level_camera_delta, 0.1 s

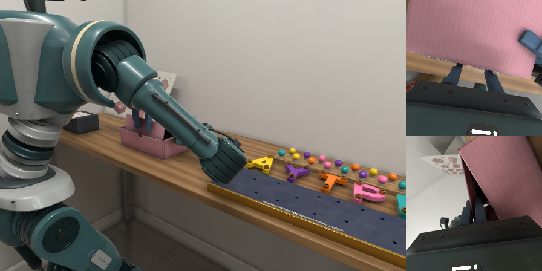R -108 301 1001, -61 14 78, -16 94 -29, 8. L -209 301 978, 5 100 7, 84 0 -54, 50. Base. Camera 408, 2 31 95, 100 -7 0

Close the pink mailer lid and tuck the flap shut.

R497502498499498500496 L502468504501499500500 B500500500
